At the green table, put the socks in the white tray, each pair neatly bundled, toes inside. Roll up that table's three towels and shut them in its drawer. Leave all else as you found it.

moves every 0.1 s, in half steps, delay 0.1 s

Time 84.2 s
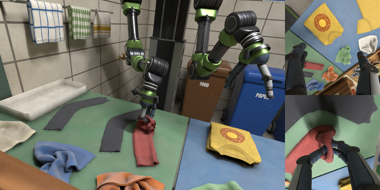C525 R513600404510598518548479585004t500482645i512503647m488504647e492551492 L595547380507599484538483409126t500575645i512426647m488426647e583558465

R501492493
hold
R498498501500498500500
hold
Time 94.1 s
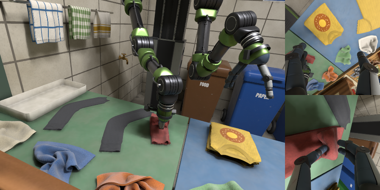C525 R529604412503577564504436577026t500478645i512521646m488521646e501536473 L595547380507599484538483409126t500575645i512426647m488426647e583558465

R497452499454502503500
R499458507453504504500
R499466516452504502500
R500472527452504502500
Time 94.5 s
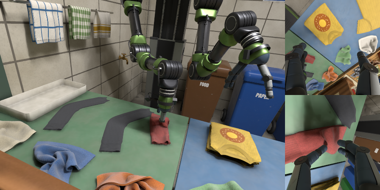C525 R529598411502591542506458591026t500478645i512521646m488521646e498547487 L595547380507599484538483409126t500575645i512426647m488426647e583558465

R501478540452504502500
R502482551454504503500
R501486558457504504500
R502488555462502504500
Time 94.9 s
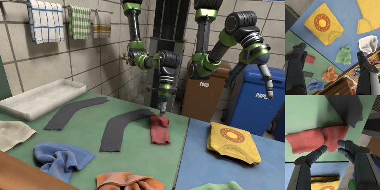C525 R529594416501599516508484598026t500478645i512521646m488521646e494556504 L595547380507599484538483409126t500575645i512426647m488426647e583558465

R501492545472502503500
R500496531483500502500
hold
hold
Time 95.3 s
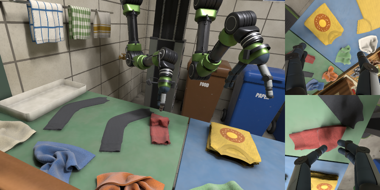C525 R529593423500600501510499600026t500478645i512521646m488521646e491559514 L595547380507599484538483409126t500575645i512426647m488426647e583558465

hold
hold
R503510510493500499500t500497500i500504500m500503500
R506524515487498500500t500489500i500511500m500511500
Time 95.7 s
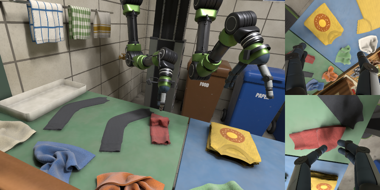C525 R530593423499600500509500600026t500478645i512521646m488521646e491560514 L595547380507599484538483409126t500575645i512426647m488426647e583558465

R511544521479496502500i500511500
R511558521476494501500
R509570518
R504574512489496501500
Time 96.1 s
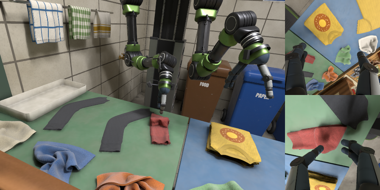C525 R531601425499599489507511599047t500467645i512531647m488532646e488561522 L595547380507599484538483409126t500575645i512426647m488426647e583558465

R501566506
R500552504
R499532503497500499500
hold
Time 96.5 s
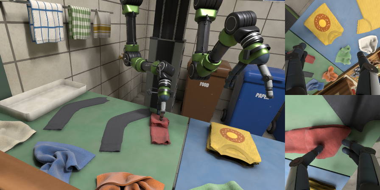C525 R532611426499599486506514599048t500467645i512532647m488532646e487562524 L595547380507599484538483409126t500575645i512426647m488426647e583558465

Rt500500501
hold
Rt500501501
hold
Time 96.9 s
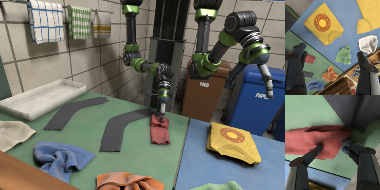C525 R532612426499599485506515599048t500467646i512532647m488532646e487562524 L595547380507599484538483409126t500575645i512426647m488426647e583558465

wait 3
Rt500506500i500495500m500496500
hold
Ri500495500m500496500
R499504503t500506500i500495500m500496500
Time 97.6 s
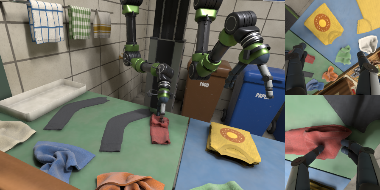C525 R532612426499599485506515599042t500470646i512528647m488529646e487562524 L595547380507599484538483409126t500575645i512426647m488426647e583558465

Ri500495500m500496500
Rt500501500i500495500m500496500
R497504504i500495500m500496501
Ri500495500m500496501
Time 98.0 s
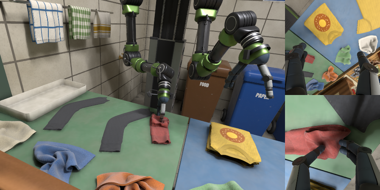C525 R532612426499599485506515599036t500471646i512523647m488525646e487562524 L595547380507599484538483409126t500575645i512426647m488426647e583558465

Ri500495500m500495500
Ri500495500m500494500
Ri500494500m500494500
Ri500494500m500494500
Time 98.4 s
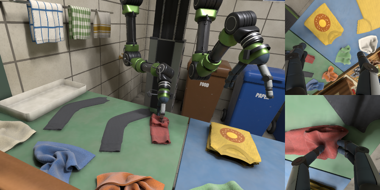C525 R532612426499599485506515599031t500470646i512518647m488519647e487562524 L595547380507599484538483409126t500575645i512426647m488426647e583558465

Ri500494500m500494500
Ri500494500m500494500
Ri500493500m500494500
Ri500493499m500494499
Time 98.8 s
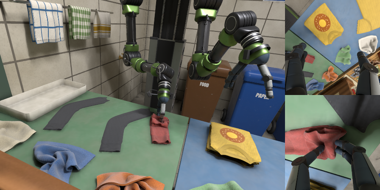C525 R532612426499599485506515599025t500470646i512513648m488512647e487562524 L595547380507599484538483409126t500575645i512426647m488426647e583558465

Ri500493499m500494500
Ri500493499m500494500
Ri500493499m500494500
Ri500493499m500494499
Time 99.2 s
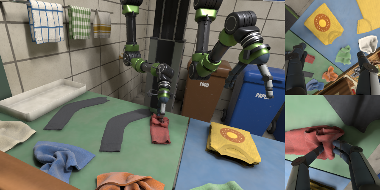C525 R532612426499599485506515599019t500470646i512507647m488506647e487562524 L595547380507599484538483409126t500575645i512426647m488426647e583558465

Ri500493499m500494499
Rt500503499i500497499m500497499
Rt500508498i500495497m500495498
Rt500513497i500492496m500493496
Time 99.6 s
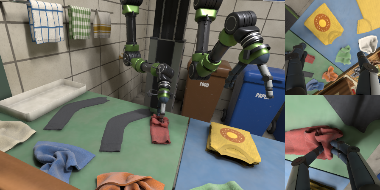C525 R532612426499599485506515599014t500471645i512503647m488502646e487562524 L595547380507599484538483409126t500575645i512426647m488426647e583558465

Ri500492496m500493496
hold
R499504503t500509498m500495498
R498504501
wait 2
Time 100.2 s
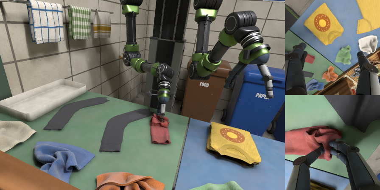C525 R532612425499599485506515599007t500476644i512501645m488499645e487562524 L595547380507599484538483409126t500575645i512426647m488426647e583558465

R498504501
hold
R498504501
R498504501i500494498
R497504499
Rm500495498
R497504499t500509498
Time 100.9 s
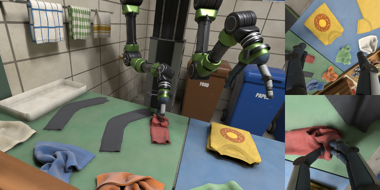C525 R532612425499599485506515599007t500476644i512501646m488499645e487561524 L595547380507599484538483409126t500575645i512426647m488426647e583558465

Ri500493497m500494498
Rm500494497
R498504501
hold
R498504501m500494497
hold
R498504501
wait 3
R499498498504500500500
R499488494509502500500
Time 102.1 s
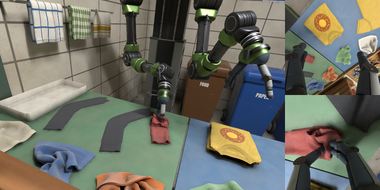C525 R532612424499599485506515599006t500477644i512501646m488499645e487561523 L595547380507599484538483409126t500575645i512426647m488426647e583558465

R502466486515502499500
R500440478521504498500
R497418472521506498500
R493406470519508497500
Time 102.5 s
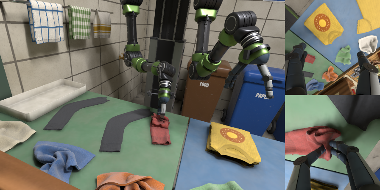C525 R532606422499600493508507599006t500477644i512501646m488499645e491560516 L595547380507599484538483409126t500575645i512426647m488426647e583558465

R487406471512510498500
R479406473509516500500m500493497
R471408474503520501500
R465406475497524504500
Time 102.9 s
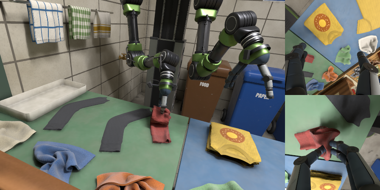C525 R530591417500600501514499599006t500477644i512501646m488499646e494557508 L595547380507599484538483409126t500575645i512426647m488426647e583558465

R458406475491528505500t500509498i500492497
R454406472485530506500
R449410475479534507500
R447416476475534508500i500492496
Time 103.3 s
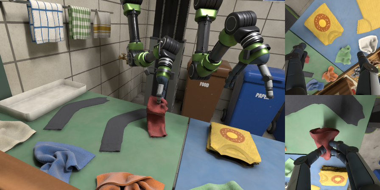C525 R523576412498600496529505596005t500477645i512500646m488499646e495556503 L595547380507599484538483409126t500575645i512426647m488426647e583558465

R457436482479528507500
R469456489485520506500
R484476495491512505500
R493488499495506503500
